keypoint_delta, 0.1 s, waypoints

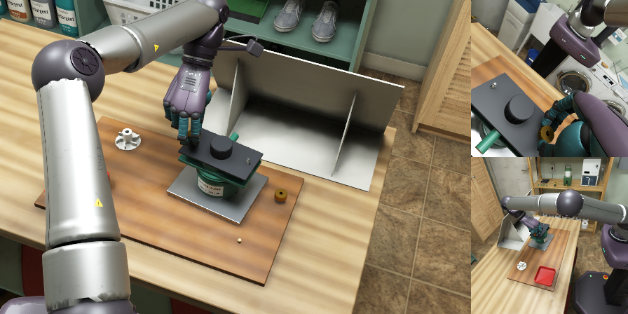R -32 813 810, -1 100 0, -27 0 -96, 19, tips 15 29 124, 24 62 125, 6 64 125, -10 40 62, -21 39 56. Base. Camera 1836, 4 73 68, 100 -6 0

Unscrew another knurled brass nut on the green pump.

R499501500479499484524499517t501513496i498492498m500494498r500500496l500501497 B500500500
